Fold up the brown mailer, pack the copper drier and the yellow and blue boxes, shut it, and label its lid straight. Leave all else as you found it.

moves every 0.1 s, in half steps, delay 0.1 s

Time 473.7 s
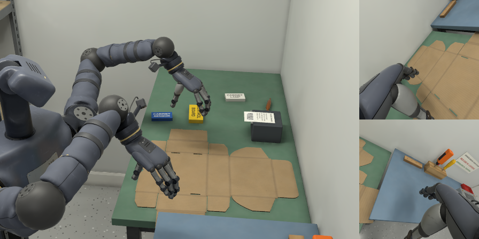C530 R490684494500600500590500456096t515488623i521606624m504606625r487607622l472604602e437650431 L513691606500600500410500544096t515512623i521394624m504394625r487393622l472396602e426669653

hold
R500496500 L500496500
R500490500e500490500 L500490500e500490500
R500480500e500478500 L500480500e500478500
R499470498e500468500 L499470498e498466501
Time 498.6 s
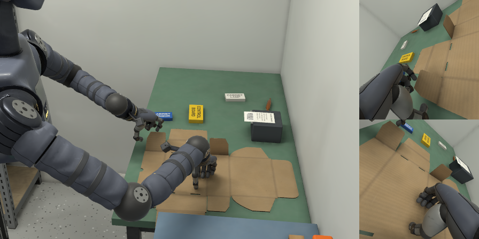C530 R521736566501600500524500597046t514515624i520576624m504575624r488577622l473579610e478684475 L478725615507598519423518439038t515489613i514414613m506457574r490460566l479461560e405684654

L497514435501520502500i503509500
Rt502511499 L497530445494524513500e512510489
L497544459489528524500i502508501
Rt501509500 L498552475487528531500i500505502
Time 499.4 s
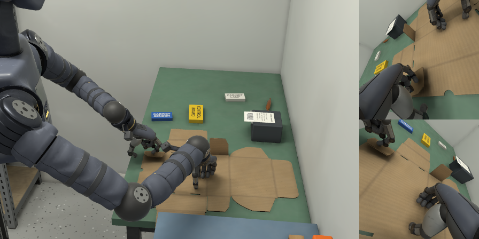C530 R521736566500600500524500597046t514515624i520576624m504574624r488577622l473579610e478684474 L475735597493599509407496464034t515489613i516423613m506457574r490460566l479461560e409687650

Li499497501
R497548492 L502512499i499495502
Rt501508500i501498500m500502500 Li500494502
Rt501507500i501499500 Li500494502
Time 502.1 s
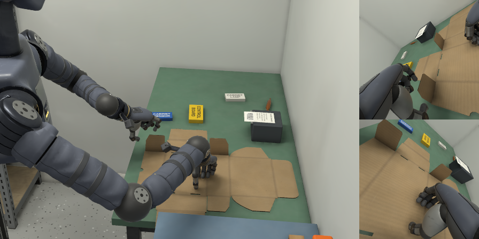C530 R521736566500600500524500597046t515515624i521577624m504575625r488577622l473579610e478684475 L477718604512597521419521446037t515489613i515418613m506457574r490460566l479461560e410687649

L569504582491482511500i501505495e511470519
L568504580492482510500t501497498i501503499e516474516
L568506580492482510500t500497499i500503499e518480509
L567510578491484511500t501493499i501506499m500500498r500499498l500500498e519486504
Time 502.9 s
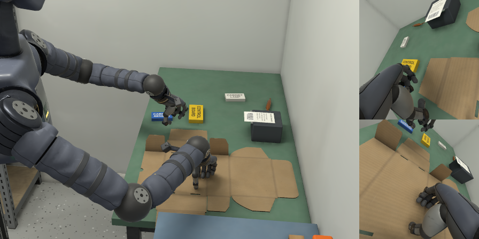C530 R521736566501600500524500597046t515515624i521577624m504575625r488577622l473579610e478684474 L502723636492599507431500428025t516481607i516426608m506456574r490459566l479461559e417679653

L556566559486500514500
L551566555487502513500
L534552533493502507500
L514538510497500502500
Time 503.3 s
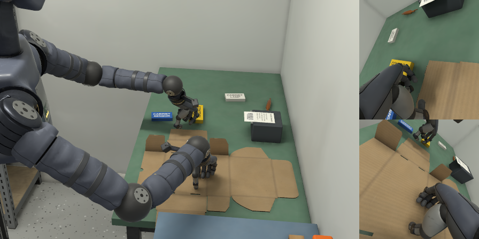C530 R521736566500600500524500597046t515515624i521577624m504575624r488577622l473579610e478684474 L511736647482598497432485429026t516482607i516425608m506457574r490460566l478461560e424680649

L504530499
L504528499
L506520494
L504514488
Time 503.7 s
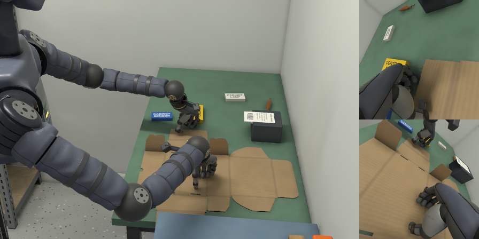C530 R521736566501600500524500597046t515515624i521577624m504575624r488577622l473579610e478684474 L512740648482598496432485429026t516482607i516425607m506457574r490460566l478461560e425681647

L503512483499500503500
L502510484
L502502489
L503492491498502501500
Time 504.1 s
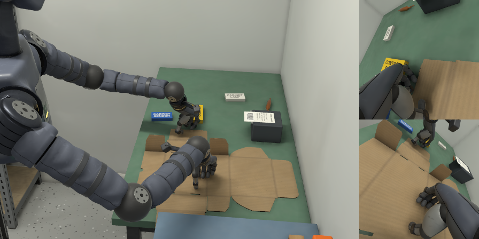C530 R521736566501600500524500597046t515515624i521577624m504575624r488577622l473579610e478684475 L512740645482598497432485428027t516482607i516422608m506457574r490460566l478461560e425682646

L504474488502504499500
L503458483505506497500i501504499
L503452476506508494500i501506499e496484515
L503450469509510492500i501507498
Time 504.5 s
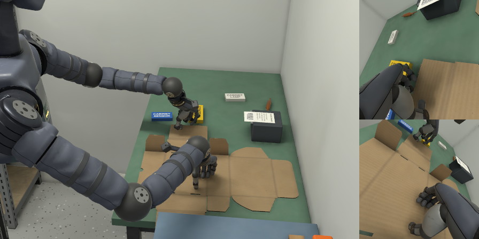C530 R521736566501600500524500597046t515514624i521576624m504574624r488577622l473579610e478684474 L511732644484599500430489429029t516482607i515420609m506457574r490460566l478461560e424681648

L502450460511512488500i501508498
L502450453515514483500i501509497
L500454450517518479500i501508498
L498460446519518478500
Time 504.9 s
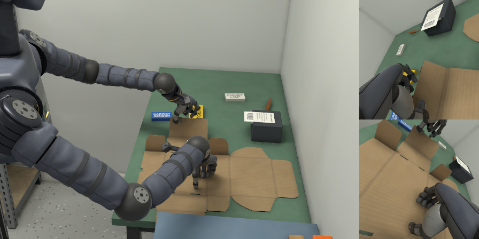C530 R521736566500600500524500597046t515515624i521576624m504575624r488577622l473579610e478684475 L511720636496599511424504435026t516482607i516425607m506457574r490460566l478461560e422679650

L497466442519518478500
Rt501511500 L498470439518518476500i499498501
L499476433514516478500i499496501e502510492
L500484428513512479500i499496501e511514483
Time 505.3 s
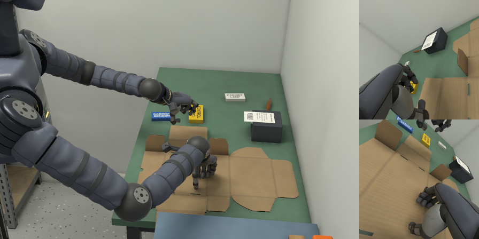C530 R521736566500600500524500597046t515515624i521577624m504575625r488577622l473579610e478684474 L510712624516596524419527447025t516482607i517428607m506457574r490460566l478461560e420680651

L502492424511508483500
L501502422506506491500i500499500
L501510422502502496500i500499500
Rt501509499 L502516427499496503500
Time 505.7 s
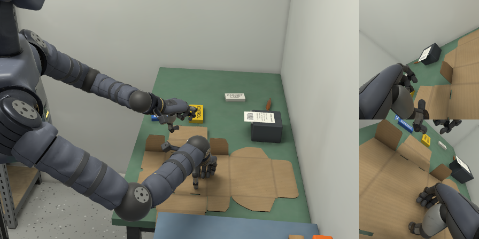C530 R521736566500600499524501597046t515515624i521577625m504575625r488577622l473579610e478684475 L510710607528592528420539454026t516482607i516425607m506457574r490460566l478461560e424684645

Ri500497500 L502522427496492508500e541524439
Rm500501500 L503522440493492512500
L507502496498498504500
Rt501510500 L510478558504506492500
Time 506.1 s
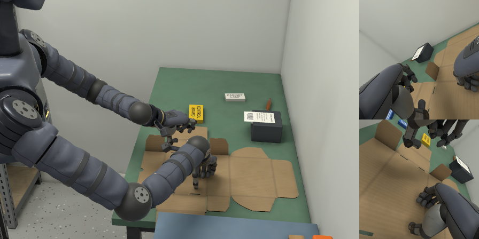C530 R521736566500600500524500597046t515515624i521577624m504575624r488577622l473579610e478684475 L509713593522594527420533450027t516482607i516425607m506457574r490460566l478461560e431690633

Rt501511500i500496501m500500501 L511472596504508492500
Ri500495500m500499500 L511482603500506500500e458458574
Rt501512499 L512496600494498509500e464458562
Rt501511499i500497500 L513502599491492516500
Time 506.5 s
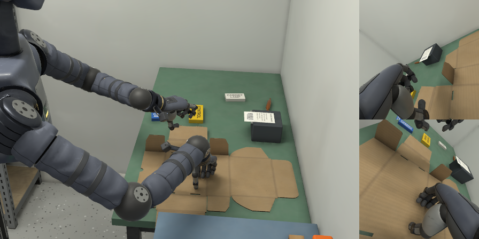C530 R521735566500600499524500597046t514515624i521576625m504574625r488577622l473579610e478684475 L510707612526592528420537453027t516482607i516425607m506457574r490460566l478461560e424684645

Rt501510499m500501500 L515492598489490519500
Rt501509500i500497501 L514480589489490517500
Rt501508500 L511484555492494510500
hold
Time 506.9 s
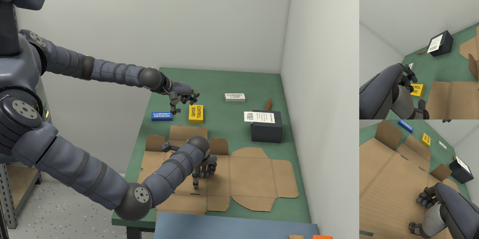C530 R521735566500600500524500597046t514514624i520576625m504575624r488577622l473579610e478684475 L511704631513597522420524445027t516482607i516425607m506457574r490460566l478461560e420676653

hold
Ri501499500
Rt501508499
Rt501507500m500501501
L508506502
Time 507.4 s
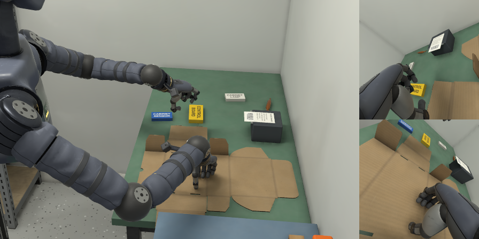C530 R521736566500600500524500597046t514515624i521576625m504575625r488577622l473579610e478684475 L511704632513597521420523445027t516482607i516425607m506457574r490460566l478461560e419675654

Rt501509499i500498500 L509510503
Rt501510499i500497500m499500500 L512510504
hold
hold
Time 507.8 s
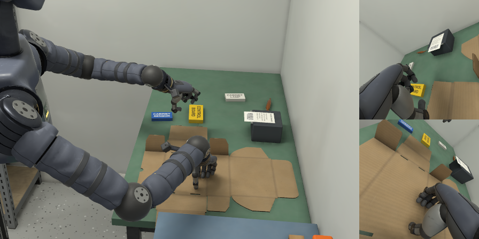C530 R521736566501600500524500597046t514514624i521576624m504575625r488577622l473579610e478684475 L511705632513597521420523445027t516482607i516425607m506457574r490460566l478461560e420676654

hold
L506524527494494509500
Rt501511499 L506542552486488519500
L507554560484486523500
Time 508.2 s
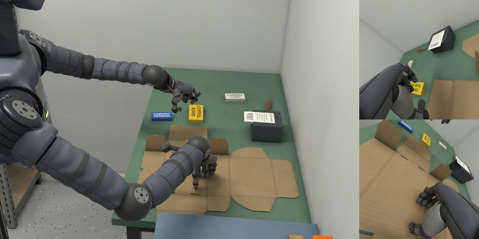C530 R521736566501600500524500597046t514515624i521576624m504575625r488577622l473579610e478684475 L511708635508598519420518442027t516482607i516425607m506457574r490460566l478461560e420676654

Rm501500500 L512558557484486523500
L513568542484486520500e513502491
L513578530485486517500
L512588521485488517500
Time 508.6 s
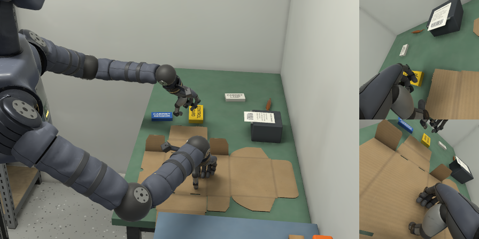C530 R521736566500600500524500597046t514515624i521576624m504575624r488577622l473579610e478684475 L512720645491599507426498433027t516482607i516425607m506457574r490460566l478461560e421676653

L508590516487490516500
L507576510489492509500
L506558501
L506534479498498501500
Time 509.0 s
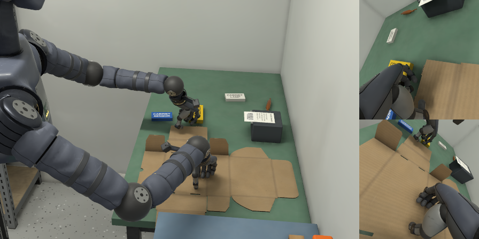C530 R521736566500600500524500597046t514515624i521576624m504575624r488577622l473579610e478684475 L512737648482598497431485429027t516482607i516425607m506457574r490460566l478461560e425680648

L504514459
L503498469
L503486486503502501500
L503470486503504498500
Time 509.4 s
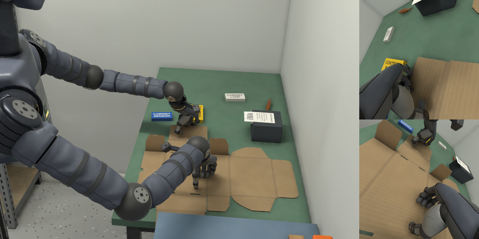C530 R521736566500600500524500597046t514515624i521576624m504575624r488577622l473579610e478684475 L512738642482598497432485428028t516482607i516423608m506456575r490460566l478461560e425682646

L502456482507508493500i500503499e492486517
L502448477512510489500
L500446471514512486500i501504499
L499450462517514482500i501505498
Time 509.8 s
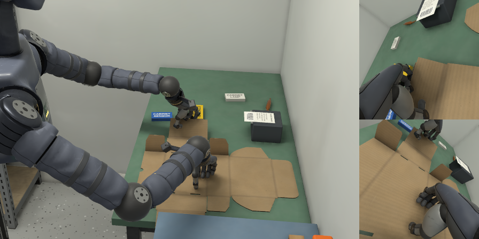C530 R521736566500600500524500597046t514514624i521576624m504575624r488577622l473579610e478684475 L511727638489599505427495431028t516482607i516422609m506457574r490460566l478461560e424680649

L499454455517516479500
L498460451518518476500i501506497
L498466446519518475500i501507497m500499502
L499474438518518473500i501507496
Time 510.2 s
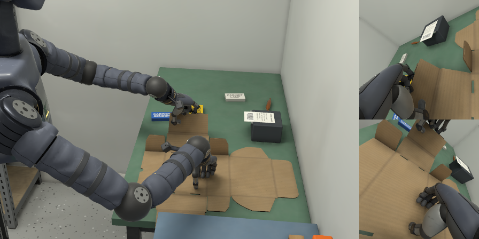C530 R521736566500600500524500597046t514515624i521576624m504575624r488577622l473579610e478684475 L510716629507598519421517442028t516482607i516422609m506457573r490460566l478461560e421679650

L500478428515516476500i501507497e502514489
L499488423513512479500i501506497e513518479
L500496421510508486500m500499502
L501508418
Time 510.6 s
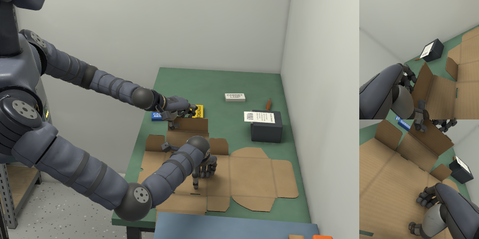C530 R521736566500600500524500597046t514515624i521576624m504575624r488577622l473579610e478684475 L510711613526592528420537453026t516482607i517427606m506456574r490460566l478461560e422682648

L502516420500498500500
L504522423496492508500i500501500
L504522435493492512500i500499501m500501499e539520443
L506498491499500503500e511496495
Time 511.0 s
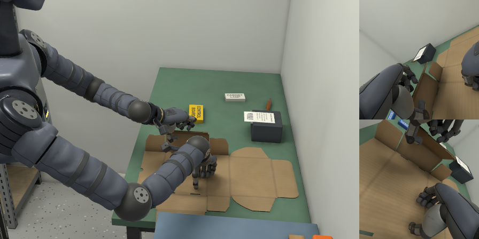C530 R521736566500600500524500597046t514515624i521576624m504575624r488577622l473579610e478684475 L509713596524593528421535450025t516482607i517429605m506456575r490460566l478461560e429690636

L509474557504508492500i499498502e477474549
Rt501511499i500495500 L510470594503508493500i499498502e459464573
L512480600500504500500i499498501e459462568
L514492601494498509500e464462555
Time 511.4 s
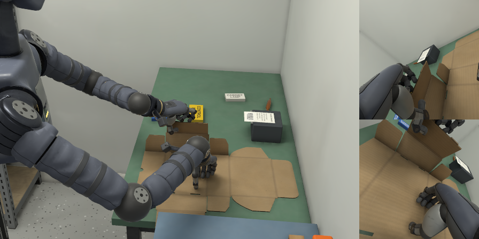C530 R521736566500600500524500597046t514515624i521576624m505575624r488577622l473579610e478684474 L509708607527592529420538454026t516482607i516426608m506456574r490460566l478461560e426686642

Rt501512500 L516500600491492516500i500499500e472464545
L515492598491490518500e481464537
L511480589489490517500e488464532
L508486555492494510500
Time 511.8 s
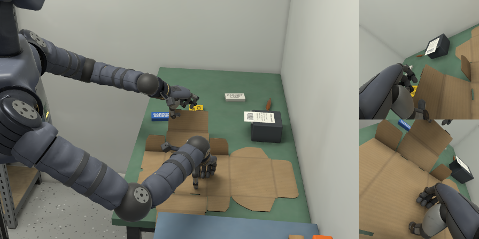C530 R521736566500600499524500597046t514515624i521577624m505575624r488577622l473579610e478684475 L511705628516596524419527447026t516482607i516425608m506457574r490460566l478461560e420678652

L508498519
Rt501511499i500497500 L508504502
Rt501510499
R497540492 L507504500498502501500
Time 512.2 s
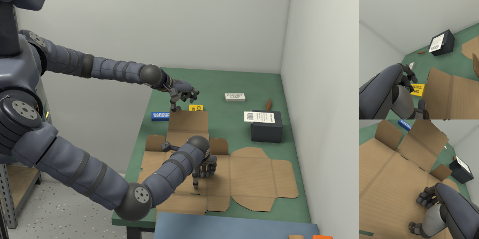C530 R521736566500600499524501597046t514515624i521576624m505575624r488577622l473579610e478684475 L511704632513597522419523445026t516482607i516425608m506457574r490460566l478461560e419675655

R497502492t501505500i500501501m499503501r500503500l500503500e503494486 L503494491494514502500
R500462486498502501500t501496500i501507501m499509501r500509500l500508500 L501484480488528501500
R515442461506512498500t500485501i501512501m500513501r500512500l500509500 L497478473484534501500
R529444432511524495500t500485500m500511500r500510500l501506500 L491476465484534501500
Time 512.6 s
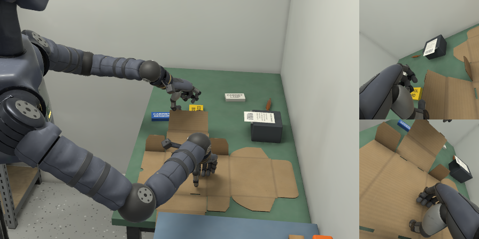C530 R522731564500600499525501597049t515517624i521580625m504581625r488582622l472585610e479682472 L511702629515598514412520456026t516482607i516425608m506457574r490460566l478461560e417673657

R536458413512532497500t500491500l501503499 L498490446491536504500
R538466417512532497500l500503499 L508506430497536507500
R525482447508520497500 L514518421498536508500
R509496482 L512518420497538507500
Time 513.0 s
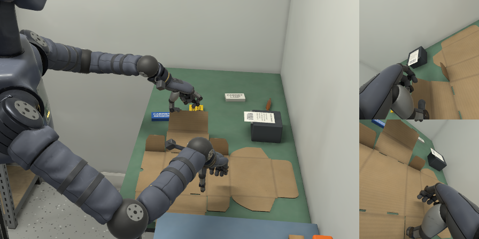C530 R529722547503600507546492589070t515504624i521589626m504589625r488590622l473589609e476681456 L511701616513599504403514479026t516482607i516425608m506457574r490460566l478461560e417671658

L508516422497538507500
L508514430499534506500e533502481
L506510455501522504500
L502504482
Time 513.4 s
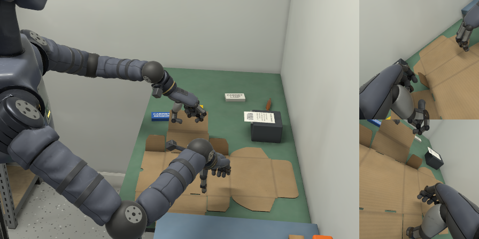C530 R530721547504600508546491588070t515504624i521589626m504589625r488590622l472592608e475681454 L514704600509600500401509505026t516482607i516425608m506457574r490460566l478461560e424673653

hold
hold
hold
R500500500
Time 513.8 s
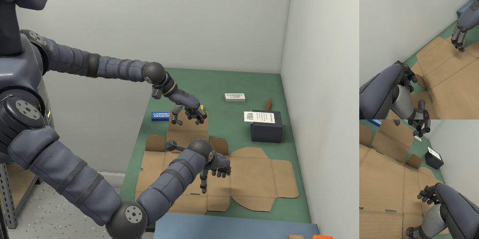C530 R530722546504600508546492588070t515504624i521589626m504589625r488590622l472592608e475680454 L513704599509600500401509507026t516482607i516425608m506457574r490460566l478461560e425673653

L498498501
L496496501
L494496499
hold
